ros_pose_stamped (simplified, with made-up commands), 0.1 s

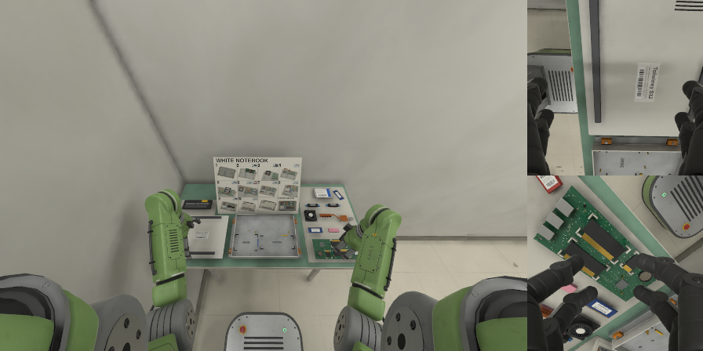R 387 -323 88, 5 14 -99, -73 69 6, 49, tips 18 -38 147, 18 27 147, -18 27 147, -18 -27 147. L 407 304 118, 0 0 -100, 100 0 0, 126, tips 18 74 147, 18 -74 147, -18 -74 147, -18 74 147. Base. Camera 111 0 819, 68 0 -74, 0 -100 0
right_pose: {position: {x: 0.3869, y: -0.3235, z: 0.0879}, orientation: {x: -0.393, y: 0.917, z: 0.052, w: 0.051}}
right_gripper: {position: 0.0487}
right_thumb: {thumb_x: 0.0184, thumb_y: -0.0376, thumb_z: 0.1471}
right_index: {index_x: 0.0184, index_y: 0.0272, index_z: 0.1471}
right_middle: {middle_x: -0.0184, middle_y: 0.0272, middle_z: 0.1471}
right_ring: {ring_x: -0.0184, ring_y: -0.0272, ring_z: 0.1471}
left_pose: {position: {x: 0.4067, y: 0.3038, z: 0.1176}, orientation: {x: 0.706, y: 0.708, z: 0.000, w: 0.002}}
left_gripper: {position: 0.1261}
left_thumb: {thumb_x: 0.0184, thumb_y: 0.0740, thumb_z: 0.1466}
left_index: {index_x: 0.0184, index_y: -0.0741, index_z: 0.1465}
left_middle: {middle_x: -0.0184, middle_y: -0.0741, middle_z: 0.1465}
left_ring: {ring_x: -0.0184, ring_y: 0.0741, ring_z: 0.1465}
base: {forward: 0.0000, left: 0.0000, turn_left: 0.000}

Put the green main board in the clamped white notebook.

right_pose: {position: {x: 0.3858, y: -0.3212, z: 0.0835}, orientation: {x: -0.463, y: 0.882, z: 0.059, w: 0.061}}
right_gripper: {position: 0.0332}
right_thumb: {thumb_x: 0.0184, thumb_y: -0.0256, thumb_z: 0.1461}
right_index: {index_x: 0.0184, index_y: 0.0212, index_z: 0.1461}
right_middle: {middle_x: -0.0184, middle_y: 0.0212, middle_z: 0.1461}
right_ring: {ring_x: -0.0184, ring_y: -0.0212, ring_z: 0.1461}
left_pose: {position: {x: 0.4068, y: 0.3038, z: 0.1175}, orientation: {x: 0.706, y: 0.708, z: 0.000, w: 0.002}}
base: {forward: -0.0002, left: 0.0000, turn_left: 0.000}
